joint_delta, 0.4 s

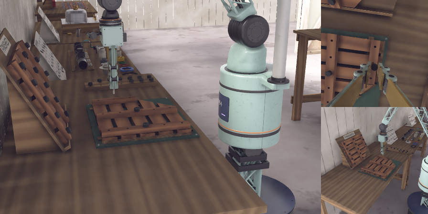R joints -5 29 123 -1 29 6, 644 45 113, 0 -1 -100, -1 -100 1, 20. Torso joints 65. Base. Camera 857 1799 613, -22 -92 -33, -97 23 -1

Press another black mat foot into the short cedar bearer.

R499510504516485487480 B500500500
